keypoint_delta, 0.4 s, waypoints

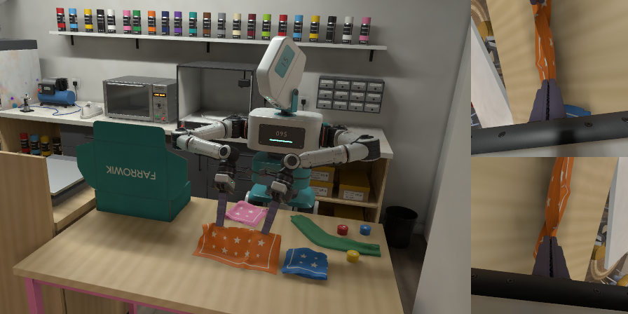R -31 654 1210, -9 84 -54, -21 -55 -81, 2. L 128 653 1164, -33 82 -47, 23 55 80, 2. Base. Camera 747, 1 32 95, 100 -4 0

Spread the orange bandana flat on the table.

R509526536499498495497491489 L510526536497492490499496498 B500500500
